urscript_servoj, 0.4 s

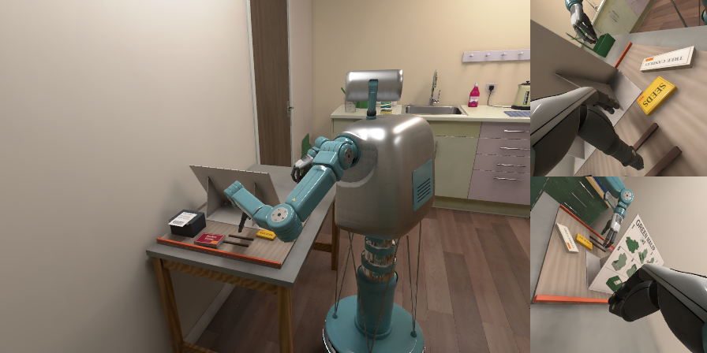R joints 43 23 -45 117 49 -70 -15, 451 2 151, 22 15 -96, 28 94 21, 0, tips 13 40 124, 22 48 125, 4 50 125. L joints 1 59 5 107 86 -68 -66, 420 381 85, 19 8 -98, -35 94 1, 93, tips 15 7 124, 21 -101 125, 4 -101 125. Torso joints 282. Base. Camera -524 1144 771, 68 -64 -37, -70 -71 -6
servoj([0.7567, 0.3998, -0.7848, 2.0385, 0.8505, -1.2259, -0.2588]) # right
rq_move(255) # right
set_thumb([0.013, 0.040, 0.124]) # right
set_index([0.022, 0.048, 0.125]) # right
set_middle([0.004, 0.050, 0.125]) # right
servoj([0.0201, 1.0337, 0.0921, 1.8637, 1.5095, -1.1807, -1.1465]) # left
rq_move(9) # left
set_thumb([0.015, 0.007, 0.124]) # left
set_index([0.021, -0.101, 0.125]) # left
set_middle([0.004, -0.101, 0.125]) # left
set_torso([0.282])
set_base([0.000, 0.000, 0.0000])

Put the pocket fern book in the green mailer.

servoj([0.7560, 0.4006, -0.7845, 2.0400, 0.8506, -1.2260, -0.2584]) # right
rq_move(254) # right
set_thumb([0.014, 0.042, 0.123]) # right
set_index([0.022, 0.051, 0.125]) # right
set_middle([0.004, 0.049, 0.124]) # right
servoj([0.2977, 1.0287, -0.0339, 1.5757, 1.5652, -1.2832, -1.2942]) # left
rq_move(0) # left
set_thumb([0.016, 0.011, 0.123]) # left
set_index([0.021, -0.105, 0.124]) # left
set_middle([0.004, -0.106, 0.125]) # left
set_base([0.000, 0.000, -0.0001])
